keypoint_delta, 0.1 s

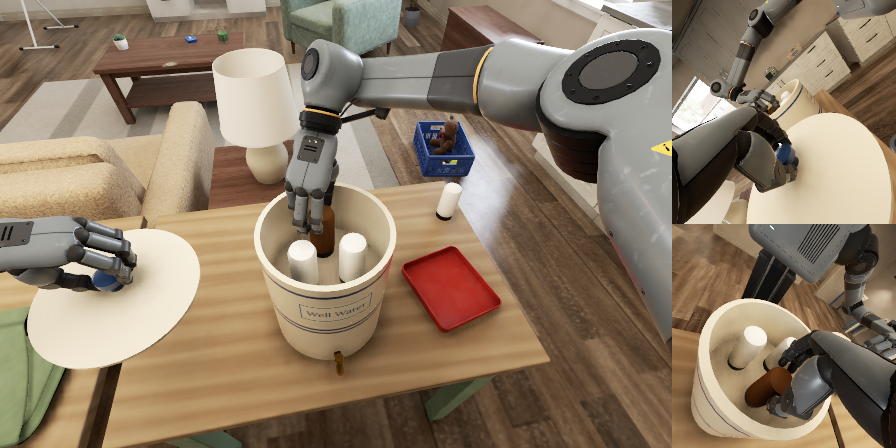R -27 407 377, 1 100 0, -34 0 -94, 48, tips 17 14 124, 26 79 125, 6 79 125, -13 40 67. L -314 388 237, 26 95 17, -91 30 -28, 25, tips 17 -26 123, 25 -67 125, 6 -68 124, -14 -62 121. Camera 678, 0 76 65, 100 0 0

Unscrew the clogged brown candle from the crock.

R503500499513501480483500520t500505500i500495501m500495500r500500500 L501497499513496504486505496t503475492i498521492m500512494r500500500
